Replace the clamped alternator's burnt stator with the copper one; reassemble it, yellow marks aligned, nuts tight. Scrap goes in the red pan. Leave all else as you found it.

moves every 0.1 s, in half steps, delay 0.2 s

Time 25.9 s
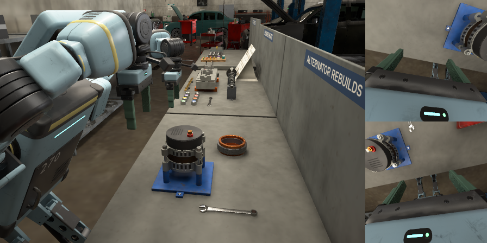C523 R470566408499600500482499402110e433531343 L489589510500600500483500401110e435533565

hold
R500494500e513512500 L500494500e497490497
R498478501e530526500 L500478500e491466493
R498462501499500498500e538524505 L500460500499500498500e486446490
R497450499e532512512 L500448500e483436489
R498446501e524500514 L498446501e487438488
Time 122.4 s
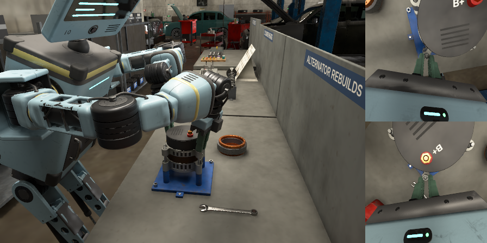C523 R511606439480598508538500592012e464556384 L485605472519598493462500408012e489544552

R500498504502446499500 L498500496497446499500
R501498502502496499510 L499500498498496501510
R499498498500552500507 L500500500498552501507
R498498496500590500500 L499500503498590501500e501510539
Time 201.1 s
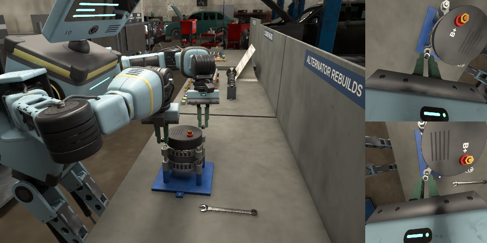C523 R482599443500598521600500500012e447552363 L514599468500598479400500500012e490550553

L501500502
hold
hold
hold
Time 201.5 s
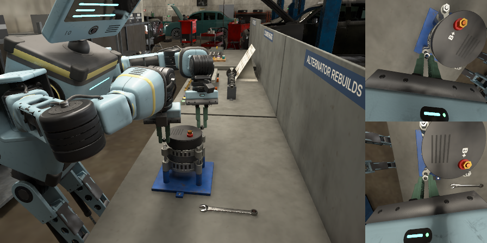C523 R482600443500598520600500501012e447552363 L513599468500598479400500499012e490551553

hold
R500512500 L501512502
R497524499 L501524502502500499500
R497524499 L501528502
R500518500 L500520500
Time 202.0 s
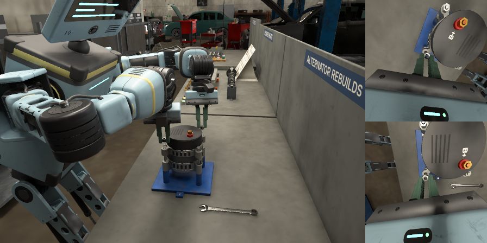C523 R482601443500598520600500501012e447553363 L513601468500598479400500499012e490552553

R500512500 L500510500
hold
hold
hold
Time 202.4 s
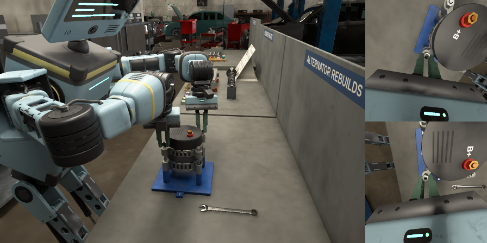C523 R481603443500598521600499501012e447554362 L513604468501598480400500499012e490554554

R501508502
R500506504
R497506504
R496504500500500500500
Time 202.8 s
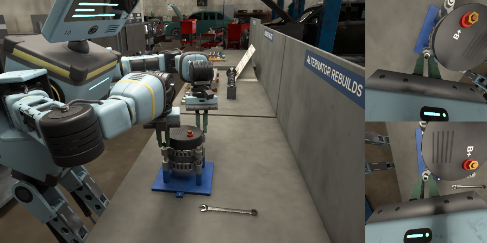C523 R481603443500598521600500501012e447554363 L513604468500598480400500499012e490554553

R496500495
R495500494 L500500500
R497500495
R501498493
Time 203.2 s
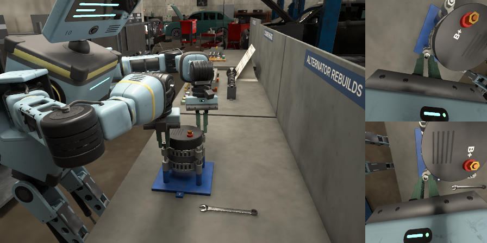C523 R481604443501598521600499501012e447554362 L514604468500598479400500499012e490554554

R504498494
R505500496
R504500498
R503500501
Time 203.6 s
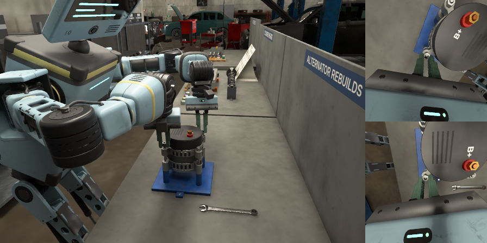C523 R482604443500598521600500501012e447554362 L513604468501598480400500499012e490554554

R501500502
R499500503
R497502499
R498504496
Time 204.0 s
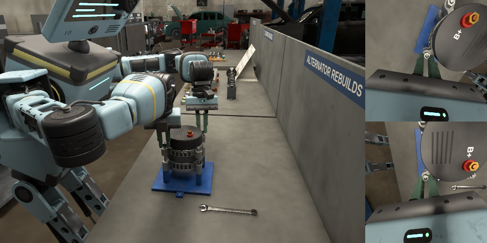C523 R482604443500598521600500501012e447554363 L514604468500598480400500499012e490554553

R498504496
hold
hold
R500504500 L500502500
R500506500500506500500 L500506500500508500500
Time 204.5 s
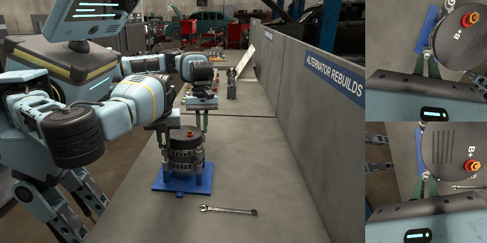C523 R481605443500598521600499501012e447555362 L514604468500598480400500499012e490554554

R498506501500540500500 L502506499500540500500
R496502502500576500500e493490495 L504502500500576500500
R496500502501594502500 L505502497500594500500
R495500503501596502500 L505502496500596500500
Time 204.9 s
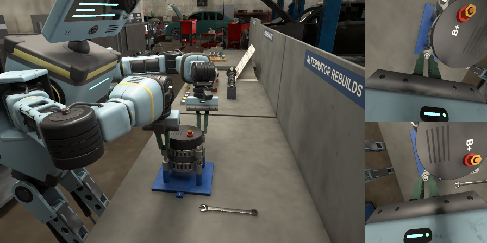C523 R481605443506598520596499472012e446554362 L514605468494598480404500528012e490556552

R495500503500596500500e509486509 L505502496500596500500e500500455
R495500504501596502500 L504502494500596500500
R496500506503598501500 L502502495500598500500
R498500505502598499500e526484530 L501502493500600500500
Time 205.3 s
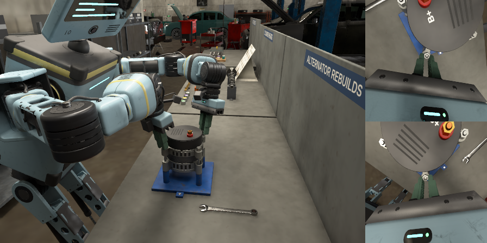C523 R480605444517598511554500416012e448552364 L515605468482598489446500584012e490556543

R499500507502600499500 L499500494500600500500
R499500507503604501500 L498500492500604500500
R501500506503590501500 L497500495500590500500e491490460
R500500504502548499500 L498500496500548500500
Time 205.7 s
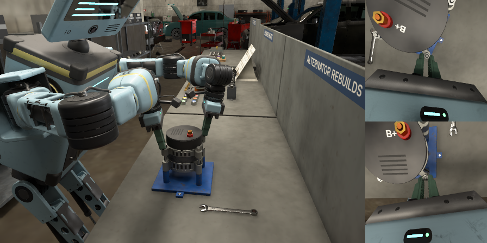C523 R480605445520598496482500402012e455549371 L515605466479598504519500598012e488556531

R499500503500498500510 L497500499500498500510
R499498498500444500507e482500477 L499500503499444498507
R498498496500408500500 L498498505499408498500
R500498496500398500500 L499498507500398500500
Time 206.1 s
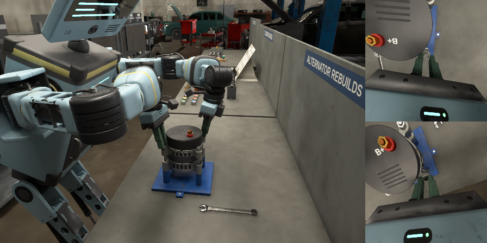C523 R480605445521598497487500401019e455549372 L515605466480598503512500599019e488556531

R502500495501398502500e467510465 L498500505500400500500e508500549
R505500496501400502500 L500500504500400500500
R503500496500402500500 L499498503500400500500
R503500496500402500500 L497500504500402500500e502496546
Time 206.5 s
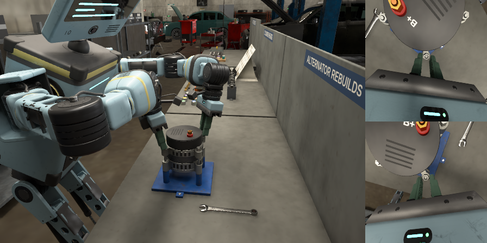C523 R481605444518598511551500414019e448551364 L515605467483598490449500586019e490556542

R505500497500402500500 L495500503500402500500
R504500498499400498500e500508500 L495500503500402500500
R504500498499400498500 L496500502498400501500e498486528
R504500498500422500500 L498500501498422501500
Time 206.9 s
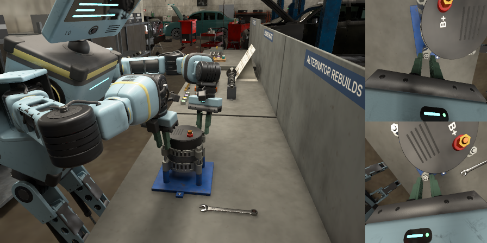C523 R481605443506598520595500470019e446554362 L514605468494598481405500530019e490555551

R503500501500462500500 L498500501500462500500
R498502501500512500481 L500504500501512502481
R498500501500560500500 L504498500501560502500
R496500500500590500500 L504500498501590502500e501508475
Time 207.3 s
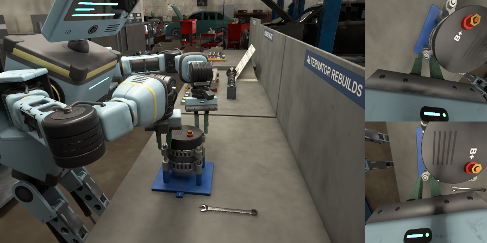C523 R482605443500598521600500499014e447555363 L514605468500598479400500501015e490554553

R496500502500600500500 L504500498500598500500
R496500502500600500500e505484506 L503500496500600500500
R497500504500598500500 L503500496500600500500
R497500504500598500500 L502500495500598500500
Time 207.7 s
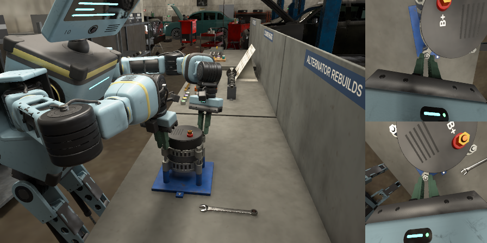C523 R481605444515598515570500428012e447552362 L515605468485598486430499572012e490556547

R497500504500598500500e524484526 L500500496500598500500e494494452
R498500505502598499500 L500500496498598501500
R498500505502602499500 L499500494500602500500
R501500506502604499500e532490538 L497500495500604500500
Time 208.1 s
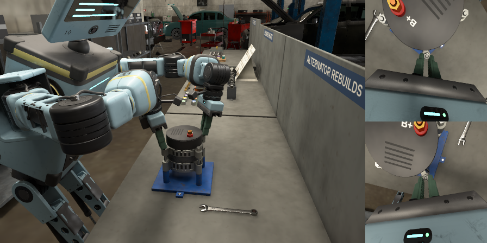C523 R480605444521598502513500401012e452549368 L515605467479598498487500599012e489556536

R500500504502576499500 L498500496500576500500
R499500503502532499510 L497500499500532500510
R498500501500476500507 L498500501500476500507e502496508
R499500498500424500500 L500500504500424500500
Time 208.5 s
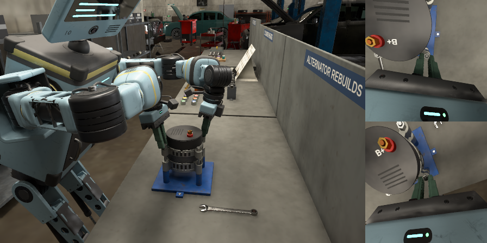C523 R480605445519598492463500407021e456548374 L515605466481598508537499593022e488556529

R500500496500400500500 L500500504500400500500
R501502493500400500500e468510462 L500502504498398501500e509504551
R502500495500402500500 L500500504500402500500
R503500496500400500500 L498498505500402500500
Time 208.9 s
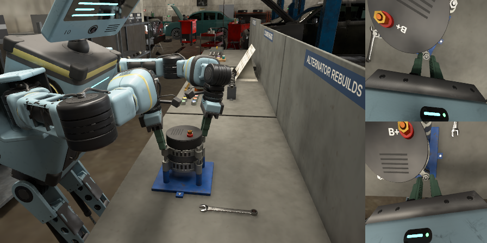C523 R480605444520598507533500405019e451550367 L515605467480598493467500594019e490556538

R503500496498402501500 L497500504500402500500e504498549
R503500496498402501500e488506488 L497500504500402500500
R504500498500402500500 L497500504500402500500
R506498499500400500500 L496498502500402500500
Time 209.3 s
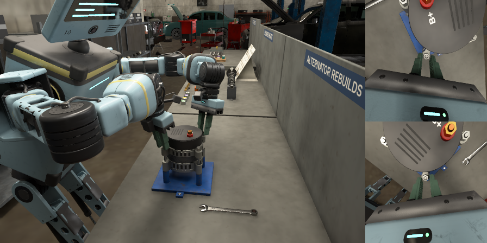C523 R481605443511598517583500444019e446553362 L514605468488598483417500556019e490556548

R504502498500406500500 L494504501500406500500
R504500498500438500500 L497500499500438500500
R500500500500480500481 L500500500498480501481
R498500501499532498500e496490497 L502498499498532501500
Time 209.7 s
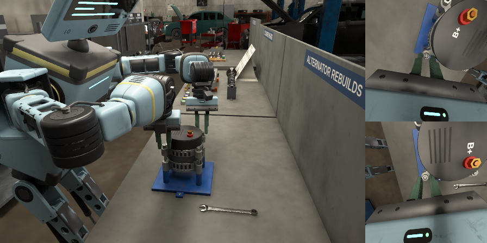C523 R482605443499598521600500504019e447555363 L513605468501598480400500496018e490554553

R496500500499576498500 L502500499501574502500e502504481
R496500502500596500500 L504500498500596500500
R496500502500598500500 L503500496500600500500
R496500502500598500500 L503500496500598500500
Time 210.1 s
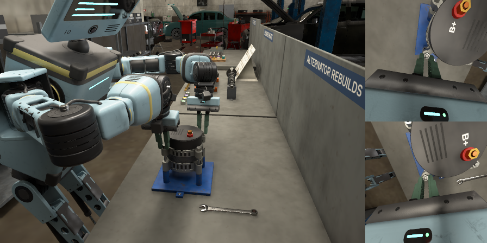C523 R481605443508598519592500460012e446553362 L514605468492598481408500540012e490555550

R497500504502598499500e514484515 L502500495500598500500e499500452
R497500504502600499500 L500500496500598500500
R498500505503598501500 L500500496500598500500
R498500505503598501500e527484533 L499500494500600500500
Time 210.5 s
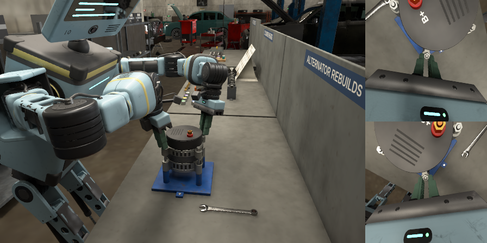C523 R480605444519598508541500409012e449550365 L515605467481598491459500591012e490556541

R500500504502604499500 L497500495500604500500
R501500506502598499500 L497498495500596500500e491490458
R500500504502560499500 L496498497500560500500
R499500503502520499510 L497498499500520500510
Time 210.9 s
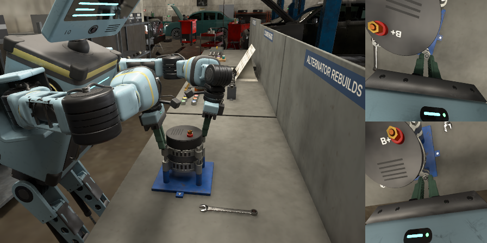C523 R480605445519598492464499407012e456548373 L515605466481598508536500593012e488556530

R499500503502502499507 L497498499500502500507
hold
R501500502
hold
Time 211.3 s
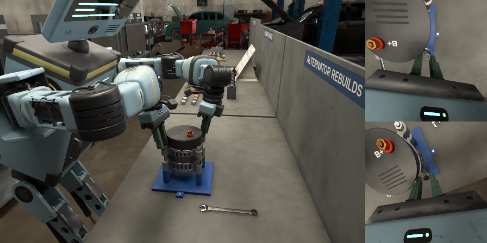C523 R480605445519598492461500408022e456548374 L515605466481598508539500592019e488555529

hold
hold
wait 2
R498500496498456501500 L502500504500456500500
R499502494498410501500 L501502506500412500500
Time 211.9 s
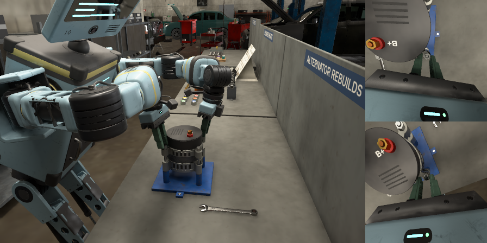C523 R480605445519598492461500408019e456548374 L515605466481598508539500592019e488555529

R500502496500398500500e467510460 L501502506500398500500e509504547
R500500496500400500500 L500500504500400500500
R502498495498400501500 L500498504500400500500
R502500495498400501500 L498502505501400502500e503498552
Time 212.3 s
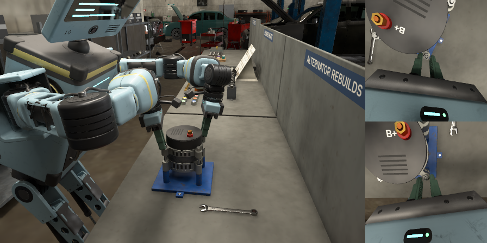C523 R480605444520598504520500402019e450550366 L515605467480598496480500598019e490556539

R503500496501402502500 L497500504500402500500
R504500498500402500500e487506486 L495498503500402500500
R504502498500402500500 L495500503500402500500
R506500499500400500500 L496500502500400500500
